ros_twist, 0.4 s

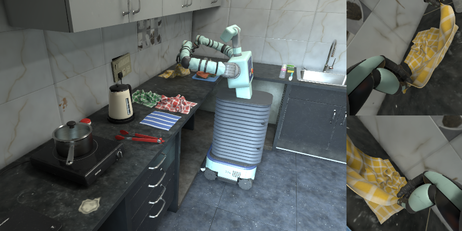R 581 -285 1002, -1 0 -100, 99 11 -1, 0, tips 10 36 102, 18 46 105, 4 49 104. L 581 -42 1003, 1 0 -100, -86 51 -1, 0, tips 8 -41 101, 19 -39 102, 3 -49 105. Base. Camera -186 2037 1597, 33 -83 -45, -93 -38 2

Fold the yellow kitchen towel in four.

right_twist: {linear: {x: -0.021, y: 0.090, z: 0.074}, angular: {x: 0.00, y: 0.00, z: 0.05}}
right_gripper: {position: 0.000}
right_thumb: {thumb_x: 0.000, thumb_y: 0.000, thumb_z: 0.000}
right_index: {index_x: 0.000, index_y: 0.000, index_z: 0.000}
right_middle: {middle_x: 0.000, middle_y: 0.000, middle_z: 0.000}
left_twist: {linear: {x: -0.012, y: 0.118, z: 0.074}, angular: {x: -0.01, y: 0.00, z: -0.12}}
left_gripper: {position: 0.000}
left_thumb: {thumb_x: 0.000, thumb_y: 0.000, thumb_z: 0.000}
left_index: {index_x: 0.000, index_y: 0.000, index_z: 0.000}
left_middle: {middle_x: 0.000, middle_y: 0.000, middle_z: 0.000}
cmd_vel: {linear: {x: 0.000, y: 0.000}, angular: {z: 0.000}}
